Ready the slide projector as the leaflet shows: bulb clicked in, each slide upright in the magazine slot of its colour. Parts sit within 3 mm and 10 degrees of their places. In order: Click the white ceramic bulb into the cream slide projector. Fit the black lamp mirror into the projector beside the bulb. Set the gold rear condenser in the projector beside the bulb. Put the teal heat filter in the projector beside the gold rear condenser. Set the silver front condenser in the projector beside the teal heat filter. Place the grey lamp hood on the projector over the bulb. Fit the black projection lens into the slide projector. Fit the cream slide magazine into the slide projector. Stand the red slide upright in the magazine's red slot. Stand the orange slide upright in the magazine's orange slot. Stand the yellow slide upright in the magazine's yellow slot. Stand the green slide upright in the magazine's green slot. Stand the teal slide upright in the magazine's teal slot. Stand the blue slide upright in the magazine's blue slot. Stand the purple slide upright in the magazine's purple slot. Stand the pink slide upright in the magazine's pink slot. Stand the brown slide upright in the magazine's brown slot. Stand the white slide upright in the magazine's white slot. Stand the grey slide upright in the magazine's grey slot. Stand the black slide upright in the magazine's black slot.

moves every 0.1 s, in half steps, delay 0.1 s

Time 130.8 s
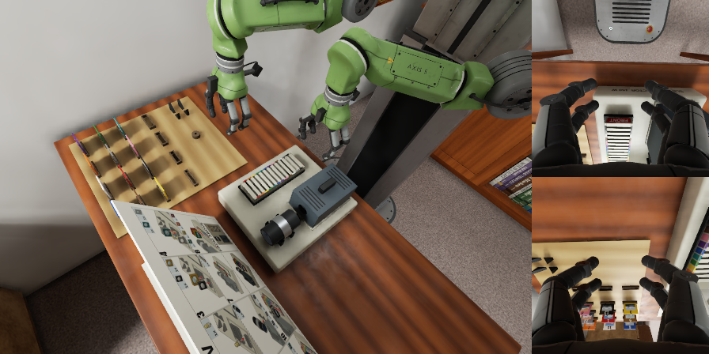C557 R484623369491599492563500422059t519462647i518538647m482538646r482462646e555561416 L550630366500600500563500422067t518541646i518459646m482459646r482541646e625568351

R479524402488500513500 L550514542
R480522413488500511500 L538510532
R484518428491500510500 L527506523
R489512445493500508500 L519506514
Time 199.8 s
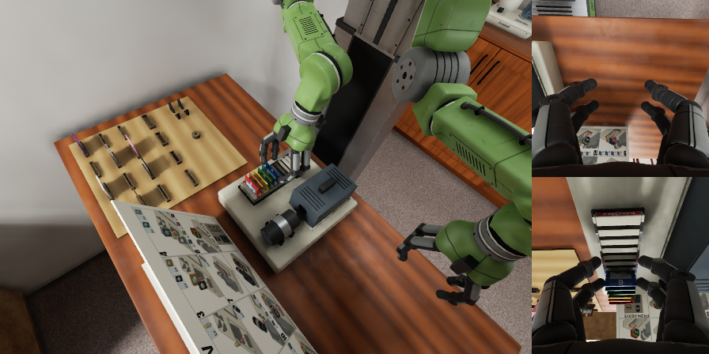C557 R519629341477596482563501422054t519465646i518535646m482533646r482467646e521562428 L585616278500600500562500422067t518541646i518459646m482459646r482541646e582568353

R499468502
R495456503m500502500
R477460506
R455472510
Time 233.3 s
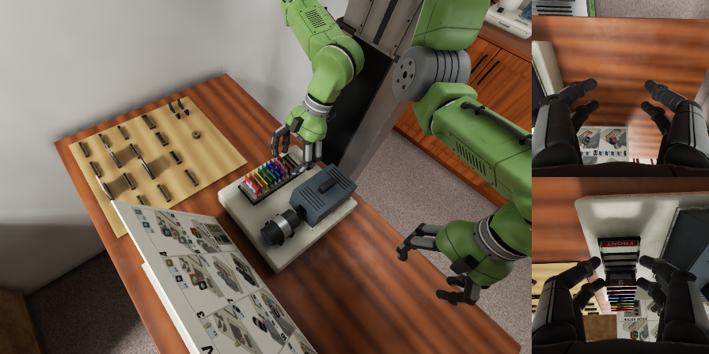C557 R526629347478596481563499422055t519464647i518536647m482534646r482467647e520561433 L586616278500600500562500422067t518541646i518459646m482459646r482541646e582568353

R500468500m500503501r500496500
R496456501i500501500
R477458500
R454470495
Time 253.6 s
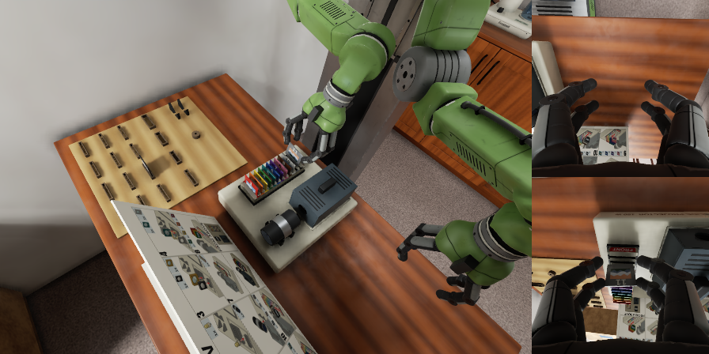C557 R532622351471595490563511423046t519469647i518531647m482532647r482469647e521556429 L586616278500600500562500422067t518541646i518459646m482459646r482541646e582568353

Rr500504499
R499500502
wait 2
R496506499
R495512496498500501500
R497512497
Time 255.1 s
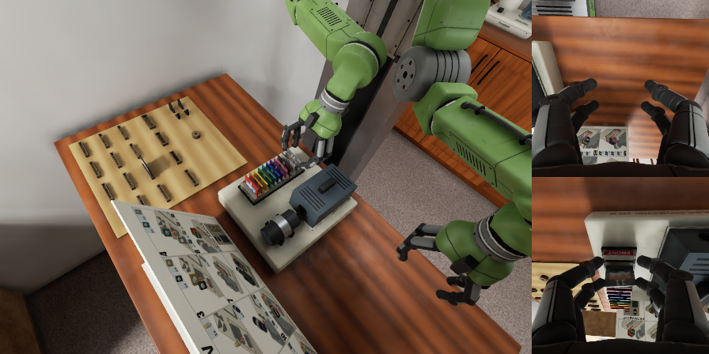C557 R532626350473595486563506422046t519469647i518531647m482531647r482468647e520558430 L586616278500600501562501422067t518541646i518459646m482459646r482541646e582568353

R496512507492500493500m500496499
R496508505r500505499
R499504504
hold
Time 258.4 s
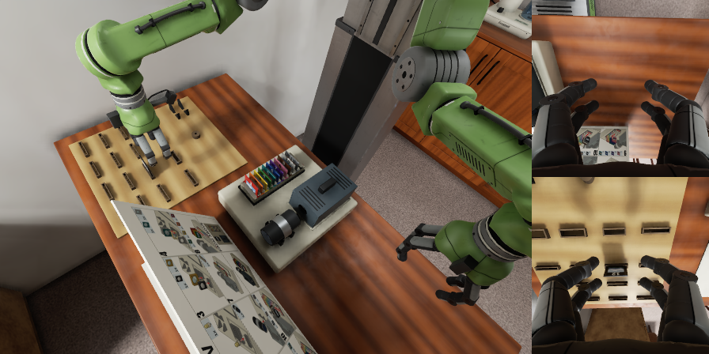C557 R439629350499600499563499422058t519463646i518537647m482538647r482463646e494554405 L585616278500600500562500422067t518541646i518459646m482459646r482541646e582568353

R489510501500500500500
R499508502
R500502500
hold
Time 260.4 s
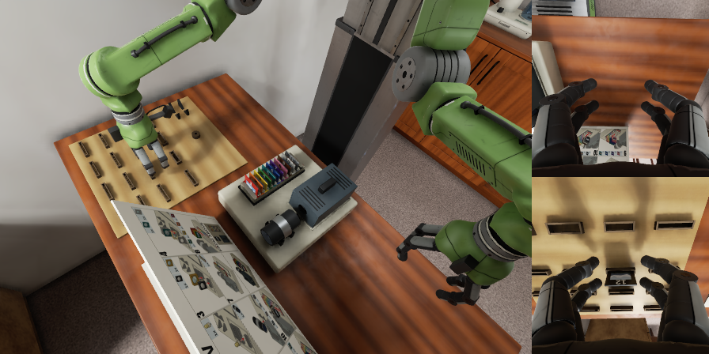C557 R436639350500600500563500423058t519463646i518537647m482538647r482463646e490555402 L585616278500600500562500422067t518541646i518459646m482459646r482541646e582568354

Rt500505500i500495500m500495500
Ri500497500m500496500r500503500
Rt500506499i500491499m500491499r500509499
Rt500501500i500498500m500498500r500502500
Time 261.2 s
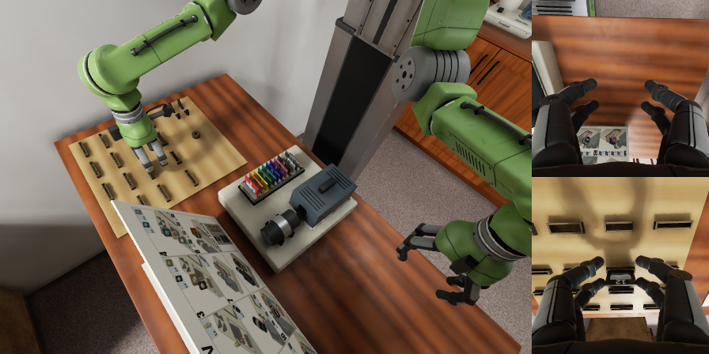C557 R436638350500600499563500422045t519470646i518530646m482532647r482468647e490555402 L585616278500600500562500422067t518541646i518459646m482459646r482541646e582568353

R527452502e523506513
R555456504502500501500e538508519
R580462505504500501500m500498499r500502500
R597466503
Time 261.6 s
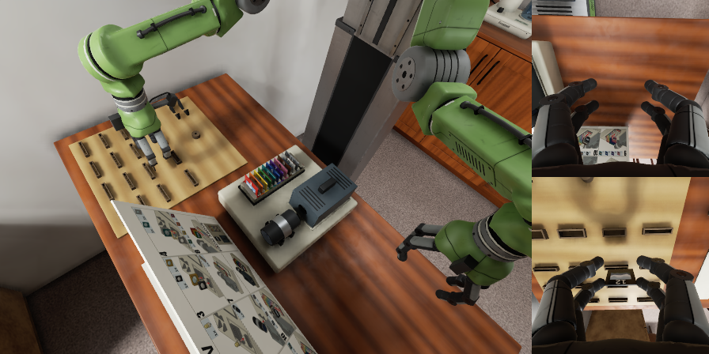C557 R442629350499600500563500422046t519469647i518531646m482532647r482468647e496556406 L585616278500600501562500422067t518541646i518459646m482459646r482541646e582567354

R605470504504500501500
R607472504
R609474505504500499500
R609476505r500503500
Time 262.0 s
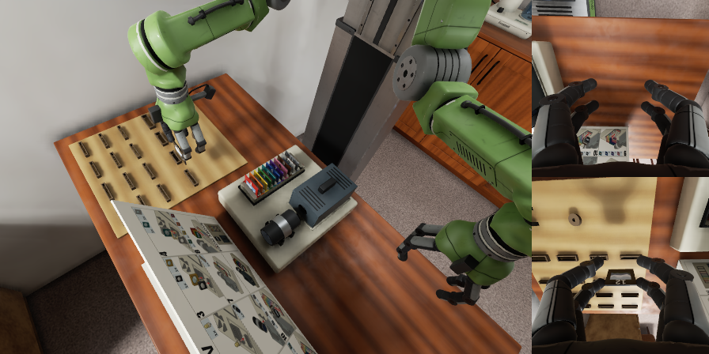C557 R464622351497600502563503423046t519469647i518531646m482532646r482468647e509557414 L586616278500600501562501422067t518541646i518459646m482459646r482541646e582567354

R610476503502500501500
R612476503504500501500m500498500
R611476505
R609478505502500499500
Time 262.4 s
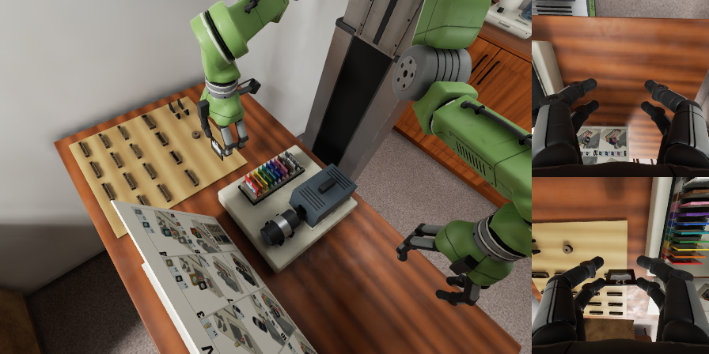C557 R487617351495600504563506423046t519469647i518531646m482532646r482468647e517555421 L585616278500600501562500422067t518541646i518459646m482459646r482541646e582567353

R612480503504502499500m500497500
R612480503
R611482505504500499500r500503499
R609486505504500501500
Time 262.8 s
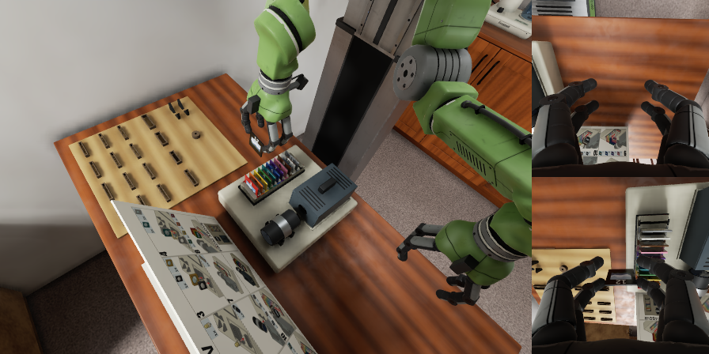C557 R511612352494600506562509422046t519469647i518531646m482532647r482468647e520551425 L585616278500600501562500422067t518541646i518459646m482459646r482541646e582567353

R599494504m500497500
R580506505502500499500
R551518502m500496499
R523532500
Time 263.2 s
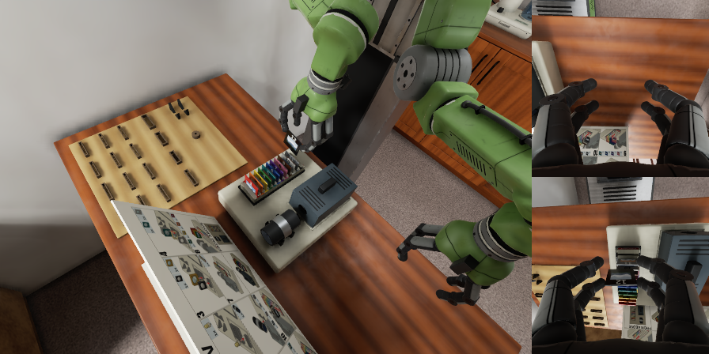C557 R532611352492599508562511423046t519469647i518531646m482532647r482469647e522549423 L586616278500600500562500422067t518541646i518459646m482459646r482541646e582567353

R506534502
R501526504
R499516502
R499508502
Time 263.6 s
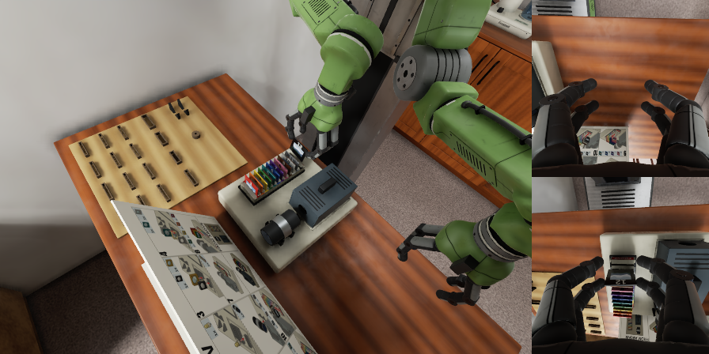C557 R535617352493599509562511423046t519469647i518531646m482531647r482468646e522551422 L585616278500600500562500422067t518541646i518459646m482459646r482541646e582567354

hold
R501500502
hold
Rm500496500
Rr500504500
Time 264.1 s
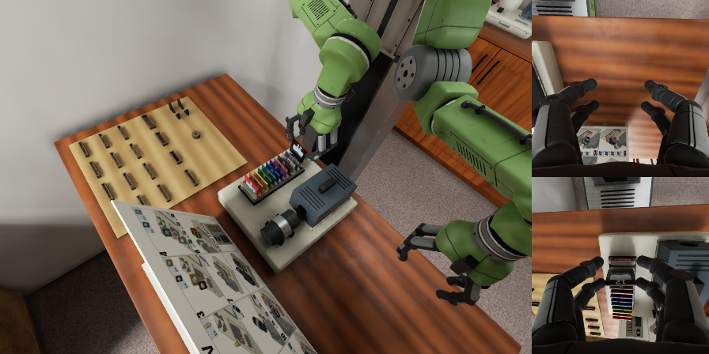C557 R535618352493599508562511423046t519469647i518531646m482531646r482468646e522551422 L586616278500600500562500422067t518541646i518459646m482459646r482541646e582567353

hold
hold
R499506502m500496499
R498512501502500501500
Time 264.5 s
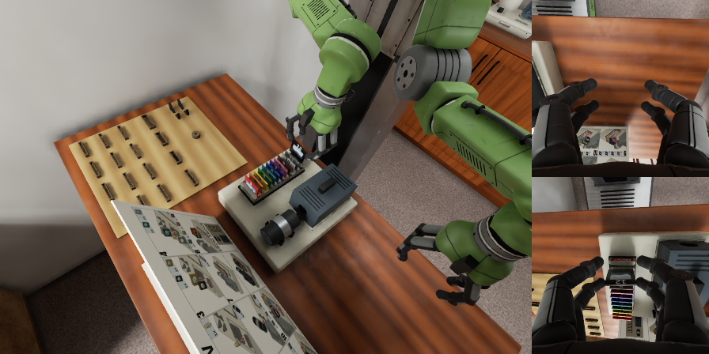C557 R535618352493599508562511423046t519469647i518531646m482531647r482468647e522551422 L586616278500600500562500422067t518541646i518459646m482459646r482541646e582567353

R498514501r500504499
R498514501
R499514502
R499512502
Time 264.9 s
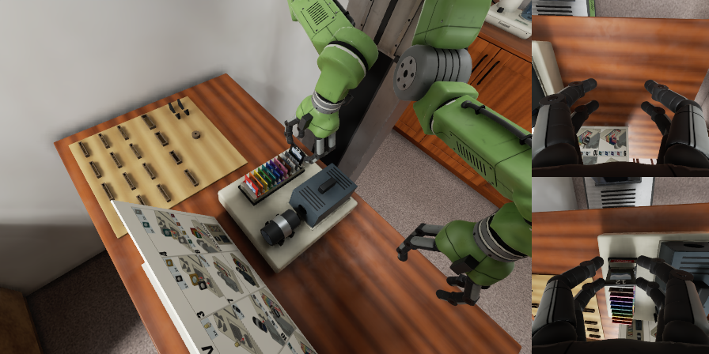C557 R534621352493599510562512423046t519469647i518531646m482531647r482468647e522552421 L586616278500600500562500422067t518541646i518459646m482459646r482541646e582567353

R502506501
R502504499
R502506501496500499500
R499508504493498496500
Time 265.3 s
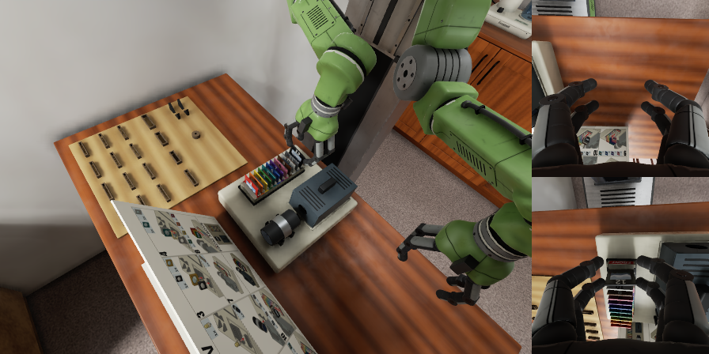C557 R535623352493599509562512423046t519469647i518531646m482531647r482468647e522553421 L586616278500600500562500422067t518541646i518459646m482459646r482541646e582567353

R496512507492500493500
R496514507492500493500r500505499
R496514507492500493500
R496512507493500494500
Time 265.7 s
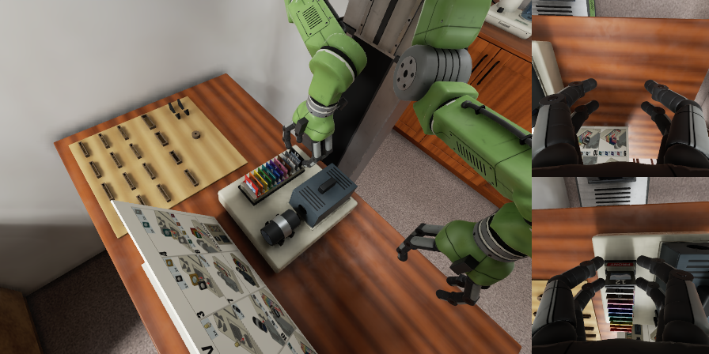C557 R534626352497600504563505423046t519469647i518531646m482531647r482468647e521555425 L585616278500600501562501422067t518541646i518459646m482459646r482541646e582567353

R499508504495500496500
hold
hold
R499500502
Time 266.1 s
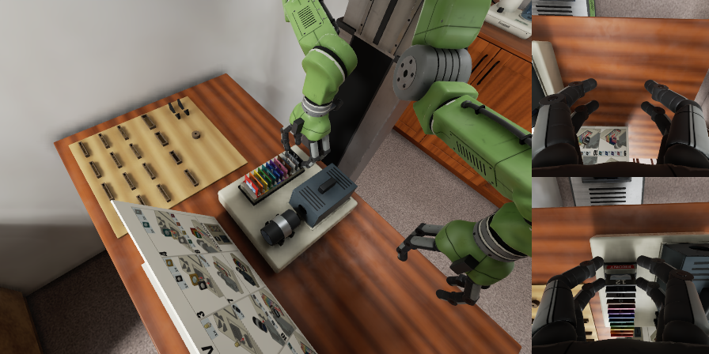C557 R534628353500600501563501422046t519469647i518531646m482531647r482469646e521555428 L586616278500600500562500422067t518541646i518459646m482459646r482541646e582567353

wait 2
R499498502t500497500i500503500m500499499r500502499
R499496502t500491500i500508500m500506499r500495499
R499492502t500488500i500511500m500511499r500490500
R499486502m500512500r500488500
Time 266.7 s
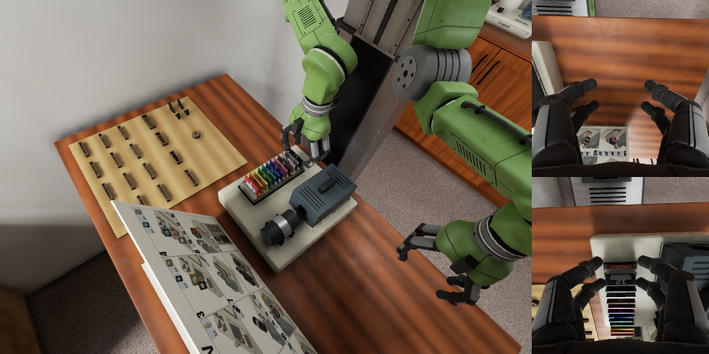C557 R534628353500600501563501422051t519466647i518534646m482533646r482468646e521555428 L586616278500600500562500422067t518541646i518459646m482459646r482541646e582567353

R499470502i500506500m500507501r500492501
R499454502
R491440508
R480432511
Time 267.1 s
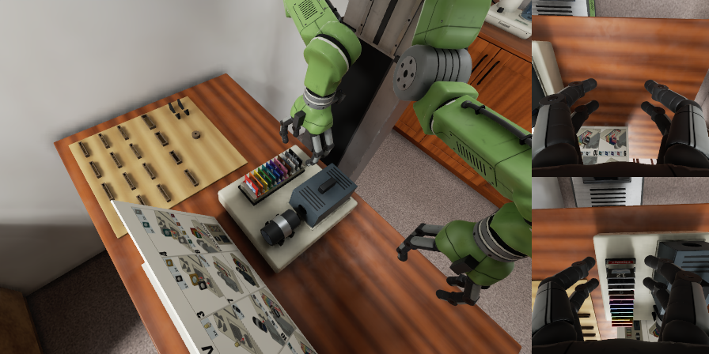C557 R534621353500600500563501422069t519457647i518542647m482543647r482457647e521553429 L585616278500600501562501422067t518541646i518459646m482459646r482541646e582567353

R470438516
R465450519
R468462518500500500500
R475472514
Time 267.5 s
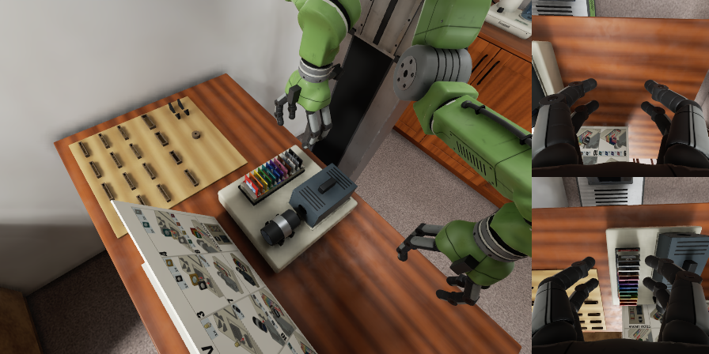C557 R528608356500600500563500422070t519457647i518543647m482543647r482457647e520549432 L586616278500600501562501422067t518541646i518459646m482459646r482541646e582567353

R483482510
R490490505
R495494503
hold
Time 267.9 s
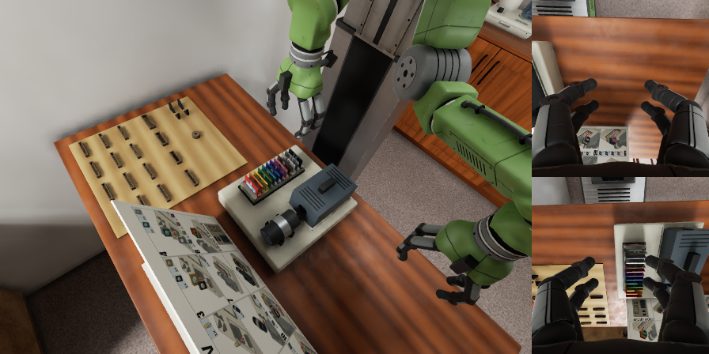C557 R524604358500600500563500423070t519457647i518543647m482543647r482457647e520547435 L585616278500600500562500422067t518541646i518459646m482459646r482541646e582567353

hold
R499500502
hold
hold
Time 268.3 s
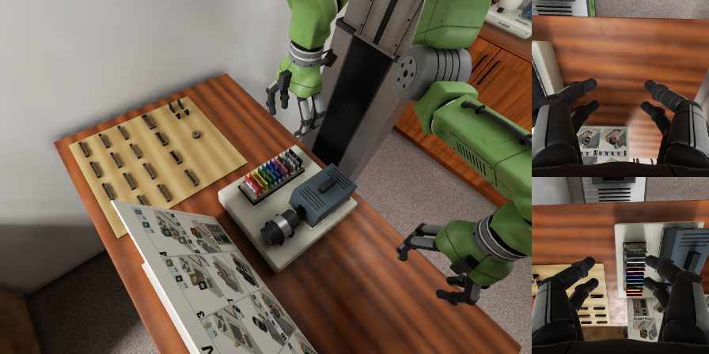C557 R523604358500600500563500422070t519457647i518543647m482543647r482457647e520547434 L585616278500600500562500422067t518541646i518459646m482459646r482541646e582567353

hold
hold
hold
hold
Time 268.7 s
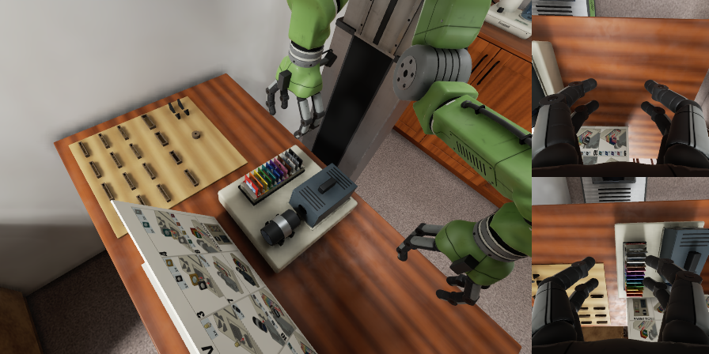C557 R523604358500600500563500422070t519457647i518543647m482543647r482457647e520547434 L585616278500600500562500422067t518541646i518459646m482459646r482541646e582567353

done
